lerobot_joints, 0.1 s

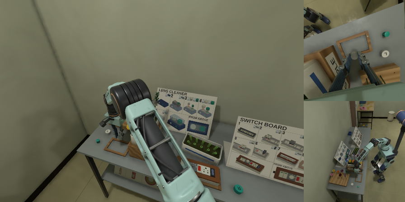R joints -27 55 -5 71 5 54 50, 596 251 877, 1 1 -100, 49 87 1, 26. Torso joints 382. Base. Camera 7 123 1536, 81 -11 -57, -14 -99 0
{"j1.pos": -26.6, "j2.pos": 55.0, "j3.pos": -4.8, "j4.pos": 71.1, "j5.pos": 5.1, "j6.pos": 53.6, "j7.pos": 50.2, "grip.pos": 18, "t1.pos": 381.9, "forward.pos": 0.0, "left.pos": 0.0, "turn_left.pos": 0.0}

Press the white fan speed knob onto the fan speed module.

{"j1.pos": -26.9, "j2.pos": 50.6, "j3.pos": -5.2, "j4.pos": 69.6, "j5.pos": 4.8, "j6.pos": 59.8, "j7.pos": 50.5, "grip.pos": 0, "t1.pos": 381.9, "forward.pos": -0.1, "left.pos": -0.1, "turn_left.pos": 0.0}
